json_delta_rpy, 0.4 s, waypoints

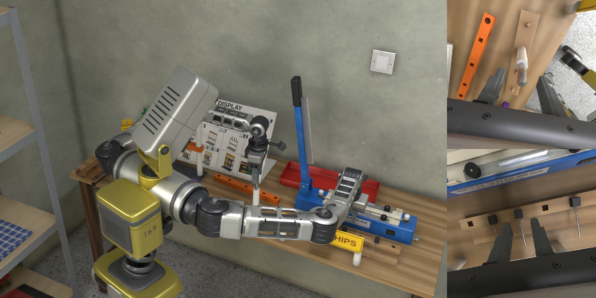R 573 -377 117, 25 7 -97, 26 -97 0, 29. L 473 -46 188, 0 0 -100, -91 -41 0, 50. Base. Camera -756 -969 1294, 63 56 -54, 66 -75 0

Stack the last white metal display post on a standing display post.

{"right": {"position": {"x": 0.2, "y": 0.0, "z": -0.2}}, "left": {"position": {"x": -0.7, "y": -0.1, "z": -61.3}, "rotation": {"roll": 0.2, "pitch": 0.4, "yaw": 0.0}}}
